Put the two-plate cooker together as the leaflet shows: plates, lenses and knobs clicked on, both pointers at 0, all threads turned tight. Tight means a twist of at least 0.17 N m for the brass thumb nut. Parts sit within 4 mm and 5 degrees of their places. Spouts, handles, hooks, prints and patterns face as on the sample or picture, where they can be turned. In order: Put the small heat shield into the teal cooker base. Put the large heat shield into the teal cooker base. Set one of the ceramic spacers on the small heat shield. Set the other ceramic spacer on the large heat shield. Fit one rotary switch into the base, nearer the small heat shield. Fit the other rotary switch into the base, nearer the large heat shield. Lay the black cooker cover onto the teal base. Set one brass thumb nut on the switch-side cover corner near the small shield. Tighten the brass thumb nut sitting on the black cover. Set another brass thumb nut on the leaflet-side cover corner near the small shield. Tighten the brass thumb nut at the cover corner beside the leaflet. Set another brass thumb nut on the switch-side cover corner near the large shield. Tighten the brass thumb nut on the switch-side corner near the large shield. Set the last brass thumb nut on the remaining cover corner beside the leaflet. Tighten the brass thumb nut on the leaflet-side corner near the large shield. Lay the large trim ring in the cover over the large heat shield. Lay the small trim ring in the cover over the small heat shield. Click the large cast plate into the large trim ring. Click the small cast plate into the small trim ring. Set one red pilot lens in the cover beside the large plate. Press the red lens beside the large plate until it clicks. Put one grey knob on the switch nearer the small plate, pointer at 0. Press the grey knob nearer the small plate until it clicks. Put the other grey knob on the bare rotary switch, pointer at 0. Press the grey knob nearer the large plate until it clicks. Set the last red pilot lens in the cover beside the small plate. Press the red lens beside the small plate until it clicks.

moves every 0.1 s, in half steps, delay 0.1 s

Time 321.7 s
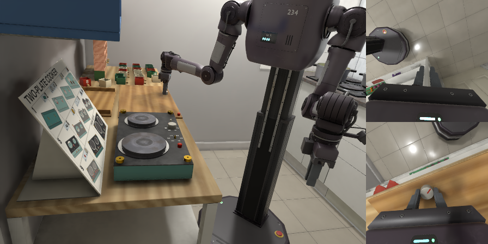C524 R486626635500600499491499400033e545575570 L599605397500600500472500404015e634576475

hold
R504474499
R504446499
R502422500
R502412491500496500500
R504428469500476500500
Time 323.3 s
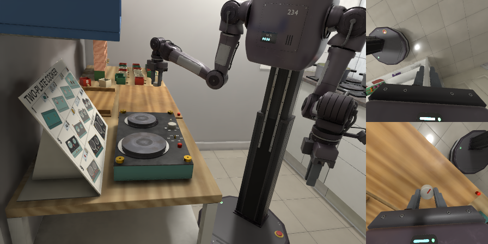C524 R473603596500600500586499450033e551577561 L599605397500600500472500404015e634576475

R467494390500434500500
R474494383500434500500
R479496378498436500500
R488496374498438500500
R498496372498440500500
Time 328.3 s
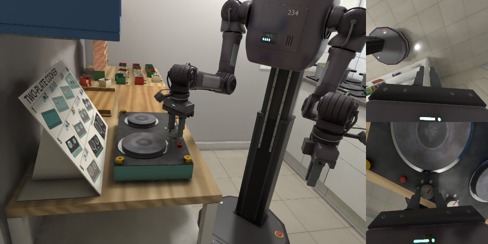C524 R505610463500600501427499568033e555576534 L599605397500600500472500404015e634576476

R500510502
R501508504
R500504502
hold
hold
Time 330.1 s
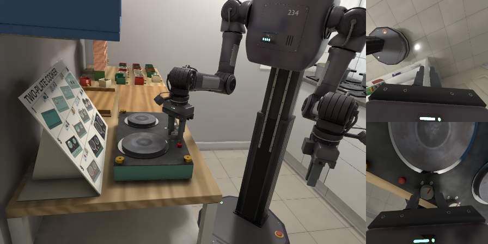C524 R505612463500600501427499568044e555576535 L599605397500600500472500404015e634576476

hold
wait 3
R500496502
R500486502
R500474502
R502470502
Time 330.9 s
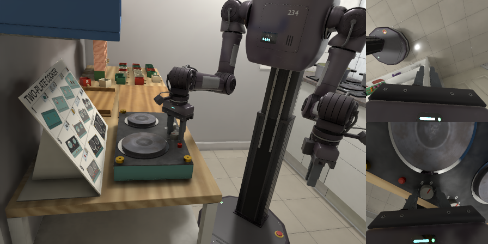C524 R505611463500600501427499568045e555576534 L599605397500600500472500404015e634576476

R502474502500500500469
R500490502
R500506500
R500512502
R500510502
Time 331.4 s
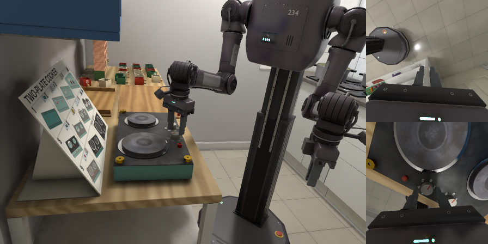C524 R505607463500600501427499568041e555575533 L599605397500600500472500404015e634576476

hold
hold
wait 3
R499508504
R499516504
R499522504
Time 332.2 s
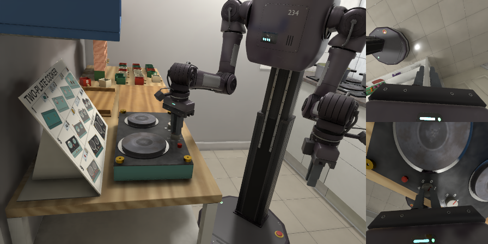C524 R505608463500600500427500568014e555575533 L599605397500600500472500404015e634576476

R499528504
R499536504
R499540504
R499542504
hold
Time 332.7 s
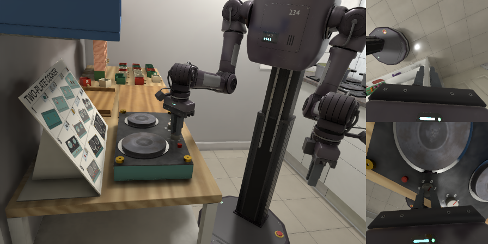C524 R505609463499600500427499568014e555575533 L600605397500600500472500404015e634576475

hold
R499524504
R499506504
R499490504
R499478504
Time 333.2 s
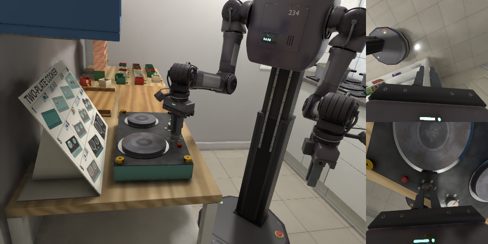C524 R505608463500600501427500568014e555575533 L599605397500600500472500404015e634576475

R503478506
hold
hold
hold
B499500499
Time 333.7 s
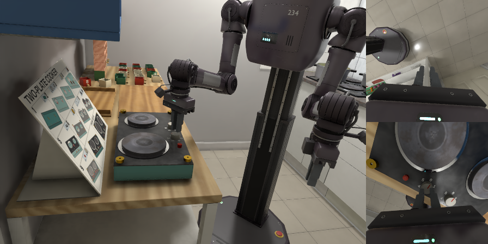C524 R505605463500600501427499568014e556575532 L599605397500600500472500404015e634576476

B492496491
B478489478
B464483465
B456479457
B455478455
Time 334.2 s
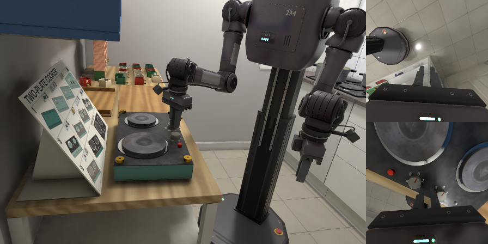C524 R503606477500600502431499573014e558575545 L593606406500600501467501406015e632576484

B461481461
B473487473
B489495488
hold
hold
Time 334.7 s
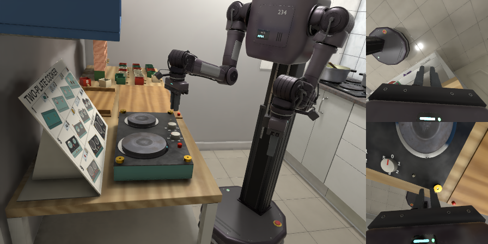C524 R502605514500600500441500581014e564575571 L582604432500600499455499411015e631576501

hold
R502496512
hold
hold
hold
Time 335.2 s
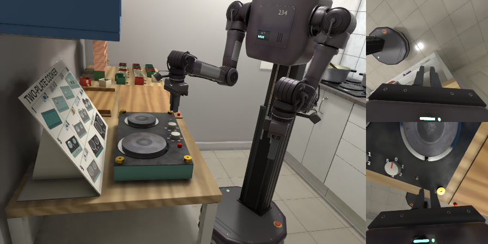C524 R502605511500600501441499580014e564575570 L582605429500600500455500410015e631576501

hold
hold
R506498523500514500517
R512496553500530500500
R516496585498540500500
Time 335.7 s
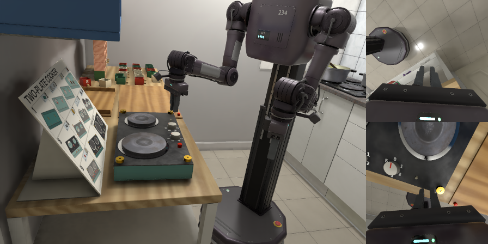C524 R502606513500600501444499583014e565575571 L582605429500600500455500410015e631576500

R518498607498546500500
R519498623500542500500
R517502625500534500500
R516522607500528500500
R513540581502520500500
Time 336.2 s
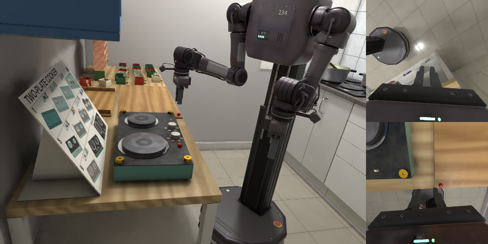C524 R507605542500600500479500598031e581577584 L582605430500600500455500410015e631576500

R507550548502510500500
R503550518
R501532504
hold
hold
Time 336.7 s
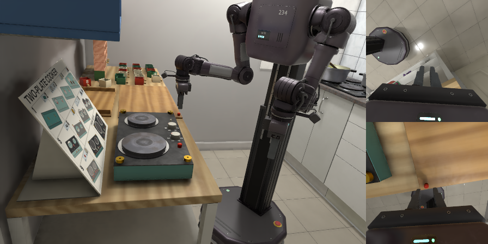C524 R508617553500600500488500599031e588576591 L582605429500600500455500410015e631576500

hold
hold
R502508500500508500500
R502516498500518500500
R502522500500524500500
R502526500500524500500
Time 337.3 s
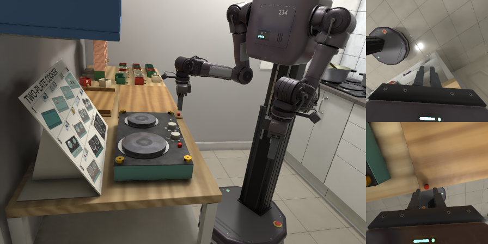C524 R508618553500600500495500600031e588576592 L582605429500600500455500410015e631576500

R502530500
R502532502498504500500
R502520500
R502506500
hold
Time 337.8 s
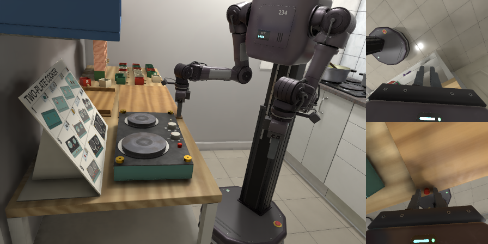C524 R509626552500600500506500600031e588576595 L582605429500600500455500410015e631576500

R500498502500500500469
hold
hold
hold
hold
hold
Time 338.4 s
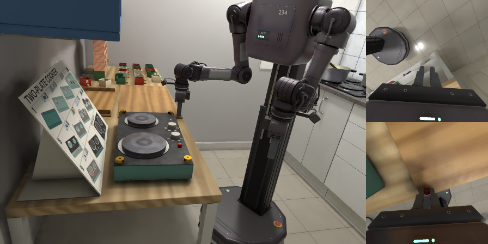C524 R509626552500600500506500600014e588576595 L582605429500600500455500410015e631576500

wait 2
R502474502
R502448502
R502430500
R497424496e483504483
R482428471e455508476
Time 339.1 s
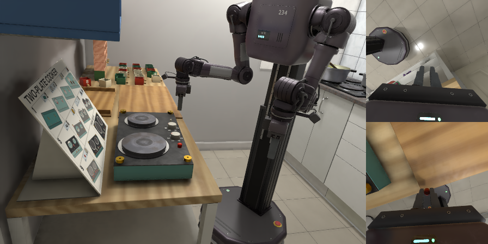C524 R509616552500600500506500600014e588576592 L582605429500600500455500410015e631576500

R463442444e427510461
R449466422e413506451
R442488409
R443498403
R451498401
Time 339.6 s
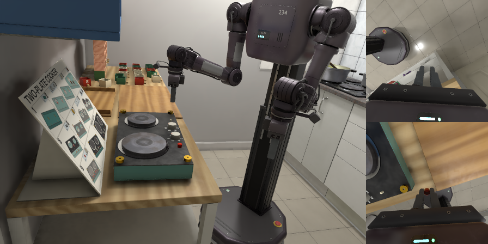C524 R498604536501600500506500600014e570577581 L582605429500600500455500410015e631576500

R469496398
R489496396498500502500
R518496409
R541496427
R548498450
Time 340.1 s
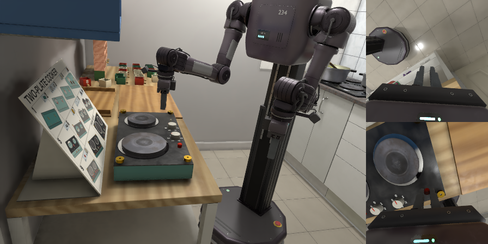C524 R491603508500600501506499600014e554573569 L582605429500600500455500410015e631576501

R540498472
R522498490
R508500499
hold
hold
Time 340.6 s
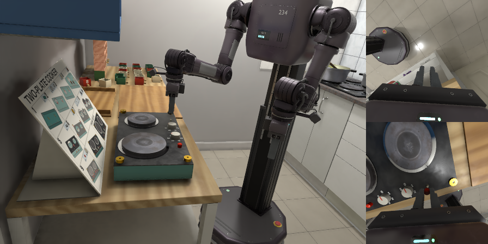C524 R499603500500600500506500600014e556572567 L582605429500600500455500410015e631576501

R503516504
R503532504
R503530504
R503520504
R501516504
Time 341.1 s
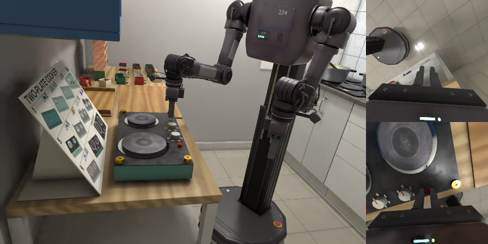C524 R499608501500600500506500600014e556573568 L582605429500600500455500410015e631576501

R501512504
R500510502
R500510502
R500506502
R500502502
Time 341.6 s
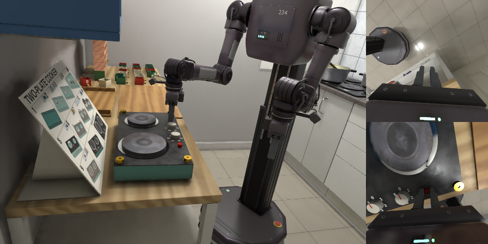C524 R499612501500600500506500600014e557573569 L582605429500600500455500410015e631576501

hold
hold
R500500502
hold
hold
hold
R500500502500500500512
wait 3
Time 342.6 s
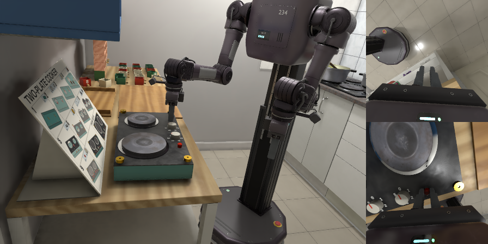C524 R499612501500600500506500600016e557573569 L582605429500600500455500410015e631576500

hold
hold
hold
hold
R500488502
R500478502
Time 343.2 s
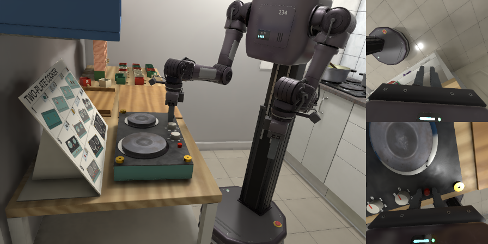C524 R499612501500600500506500600026e557573569 L582605429500600500455500410015e631576501

R500474502
R502478502500500500474
R502492502
R502506502
R500512502
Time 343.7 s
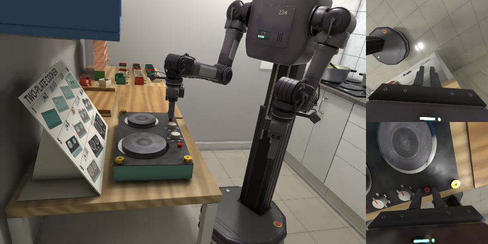C524 R499608501500600500506500600026e557573568 L582605429500600500455500410015e631576501

R500510502
hold
hold
hold
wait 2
R500510502
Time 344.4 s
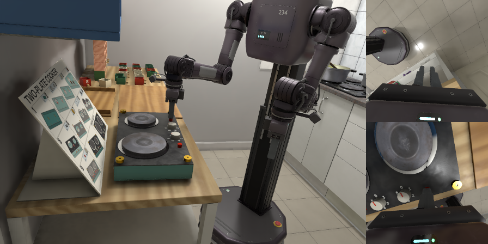C524 R499609501500600500506500600000e557573568 L582605429500600500455500410015e631576501

R500516502
R503524504
R503530504
R501538504
R501544504
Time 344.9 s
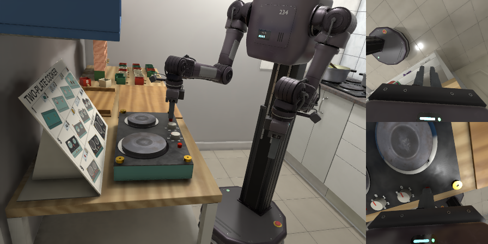C524 R499609501499600499506501600000e556573568 L583605430500600500455500410015e631576500

hold
R501544506
hold
hold
R501526506
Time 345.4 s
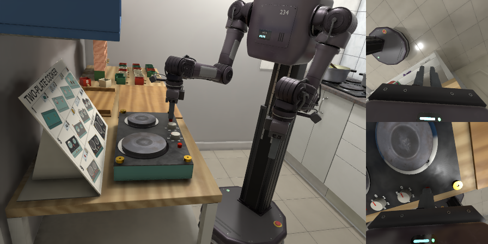C524 R499610500499600499506501600000e556573568 L583605430500600500455500410015e631576500

R501508506
R503492504
R503478504
R503478504
hold
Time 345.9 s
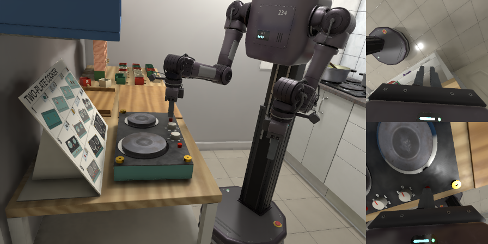C524 R499607500500600500506500600000e556573568 L582605429500600500455500410015e631576500

hold
hold
R519490513500498500500
R539482525500494500500
R560484538500492500500
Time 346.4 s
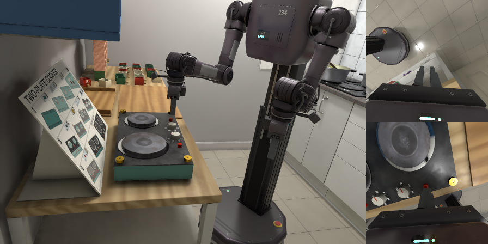C524 R502605502500600500505500600000e558573568 L582605429500600500455500410015e631576501

R571486544500492500500
R574488547500490500500
R570490546500490500500
R558492538500492500500e536506540
R544494528500494498500
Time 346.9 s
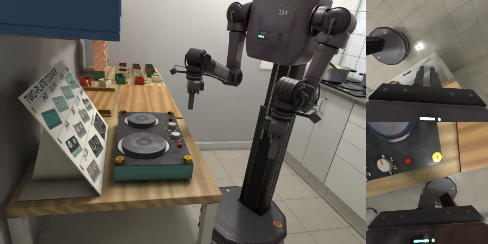C524 R521602514500600500496500600000e572577579 L582605429500600500455500410015e631576501

R523498516
hold
R502500502
hold
hold
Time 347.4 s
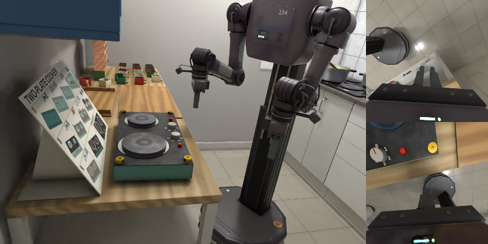C524 R525601516500600500494500600000e576578584 L582605429500600500455500410015e631576500

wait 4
R500500502500500500540 L500498502500500500540
R501500504500500500540 L500498502500500500540
R501500504500500500540 L500500502500500500540
R502498502500500502540 L502500502500500500540
R502498502500500502540 L502498502500500500540
R500498502500500500540 L502498502500500500531
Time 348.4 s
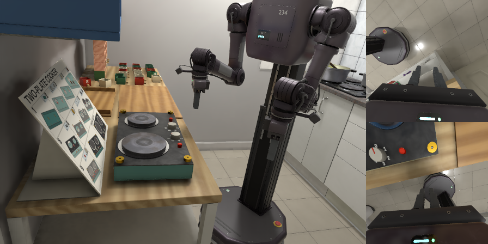C524 R525601516500600500495500600019e576578584 L582605429500600500455500410039e631576500

R500500502500500498537 L500498502
hold
hold
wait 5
L501498504
hold
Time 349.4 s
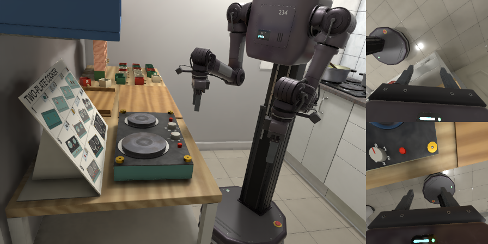C524 R525601516501600500495500600070e577578584 L582605429500600500455500410070e631576500

L501498504
hold
hold
hold
hold
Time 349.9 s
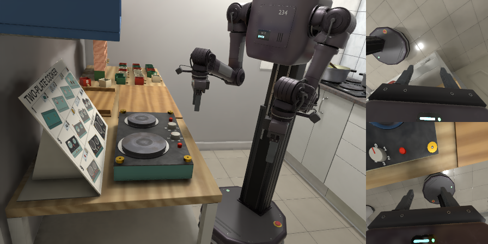C524 R525601516501600500495500600070e577578584 L582605430500600500455500410070e631576501

hold
hold
hold
hold
hold
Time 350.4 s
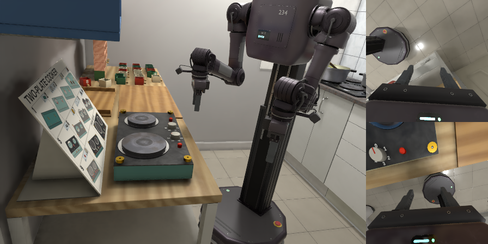C524 R525601516501600500495500600070e577578584 L582605430500600500455500410070e631576501

done
